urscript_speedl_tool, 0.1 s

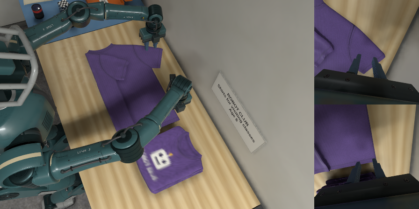R 167 1069 527, -1 100 0, 90 1 43, 34. L 73 1078 868, -1 100 0, 90 1 43, 33. Base. Camera 1134, 8 88 46, 100 -10 0

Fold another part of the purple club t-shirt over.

speedl(in_tool([0.000, 0.000, 0.000, 0.00, 0.00, 0.00]), a=5) # right
rq_move(175) # right
speedl(in_tool([0.000, 0.000, 0.000, 0.00, 0.00, 0.00]), a=5) # left
rq_move(178) # left
set_base([0.025, -0.001, -0.02])
